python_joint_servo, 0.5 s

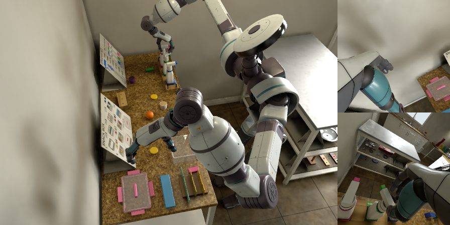R joints 7 120 -21 93 -50 94 9, 398 -701 254, 0 0 -100, -94 33 0, 38, tips 21 29 153, 34 87 154, 9 88 154. L joints 108 58 -34 96 71 -112 24, 665 447 633, 0 0 -100, -100 0 0, 119, tips 21 14 152, 30 -130 154, 6 -130 154. Torso joints 495. Base. Camera 703 981 1398, -12 -67 -73, -98 21 -3
right.servo_j([0.128, 2.098, -0.359, 1.625, -0.877, 1.638, 0.153])
right.gripper.move(0.038)
right.move_thumb(0.021, 0.029, 0.153)
right.move_index(0.034, 0.087, 0.154)
right.move_middle(0.009, 0.088, 0.154)
left.servo_j([1.889, 1.012, -0.595, 1.672, 1.239, -1.948, 0.420])
left.gripper.move(0.119)
left.move_thumb(0.021, 0.014, 0.152)
left.move_index(0.030, -0.130, 0.154)
left.move_middle(0.006, -0.130, 0.154)
torso.move(0.495)
base.move(0.000, 0.000, 0.000)

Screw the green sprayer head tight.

right.servo_j([0.272, 2.181, -0.452, 1.974, -1.488, 1.440, -0.499])
right.move_index(0.035, 0.088, 0.154)
left.servo_j([1.889, 1.013, -0.594, 1.672, 1.240, -1.947, 0.421])
